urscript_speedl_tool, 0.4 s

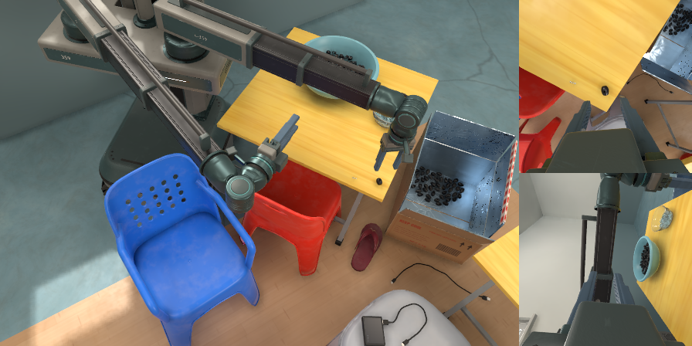R 96 816 679, 53 1 85, -1 100 -1, 26. L 392 1051 719, 0 100 0, 99 0 11, 46. Camera 1693, 1 84 55, 100 -2 0

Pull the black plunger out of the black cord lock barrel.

speedl(in_tool([0.000, 0.093, -0.001, 0.00, 0.00, 0.00]), a=5) # right
rq_move(173) # right
speedl(in_tool([0.001, -0.001, 0.098, 0.00, 0.00, 0.00]), a=5) # left
rq_move(108) # left
